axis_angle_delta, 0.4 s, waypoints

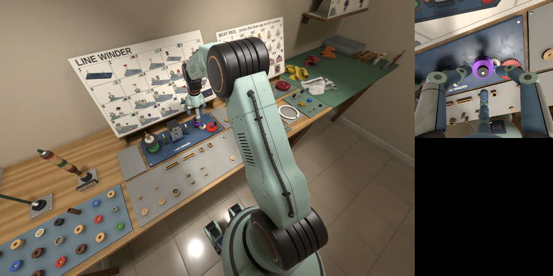R 559 -86 101, 0 0 -100, -74 -67 0, 54, tips 0 -33 146, 29 17 147, -33 20 147. Base. Camera 37 171 669, 50 -32 -80, -53 -85 0

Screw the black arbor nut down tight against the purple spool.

position: -3.5 -1.2 4.5; rotation: 0.01 0.00 1.00 45.3; gripper: 5.0; thumb: 0.0 0.0 0.0; index: 0.0 0.0 0.0; middle: 0.4 -0.3 -0.1
base: 0.0 0.0 0.0
